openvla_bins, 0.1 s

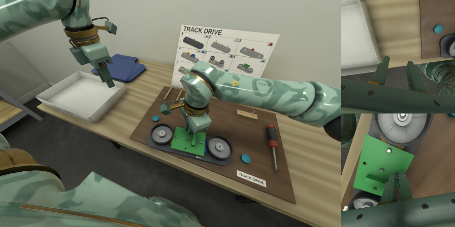R 69 61 421, -1 62 78, -37 -73 58, 7. L -218 -112 391, 0 63 78, 72 54 -44, 35. Base. Camera 425, 0 -63 -78

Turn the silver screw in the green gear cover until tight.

128 128 128 128 124 123 51 128 128 128 128 128 128 82 128 128 128
